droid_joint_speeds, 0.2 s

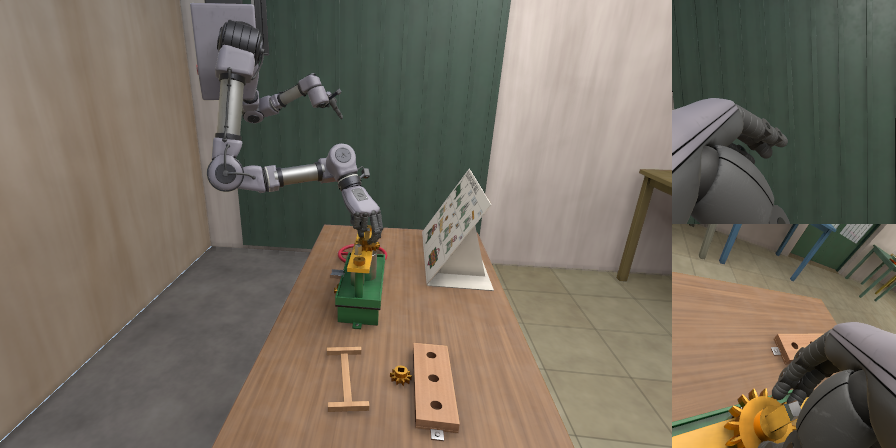R joints -17 16 111 -20 -83 75, 342 -437 999, 1 0 -100, 38 -92 0, 36, tips 15 21 124, 23 72 125, 5 71 125, -12 41 60, -27 38 54. L joints -2 48 132 152 103 -77, 448 496 1250, 60 47 -65, 13 -86 -50, 96, tips 15 12 123, 26 -105 124, 5 -106 125, -16 -106 122, -40 -102 103. Torso joints 667. Base. Camera 60 -1422 1429, 18 92 -36, 98 -20 0

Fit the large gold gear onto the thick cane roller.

[-0.01, 0.17, 0.35, 0.14, -0.38, 0.01, 0.61, 0.000, 0.000, 0.000, -0.002, 0.005, 0.000, 0.000, 0.000, 0.000, 0.001, -0.004, 0.019, 0.001, -0.002, 0.014, 0.00, -0.01, 0.00, 0.00, 0.00, 0.00, 0.00, 0.000, 0.000, 0.000, 0.000, 0.000, 0.000, 0.000, 0.000, 0.000, 0.000, 0.000, 0.000, 0.000, 0.000, 0.000, 0.000, 0.000, 0.000, 0.00]
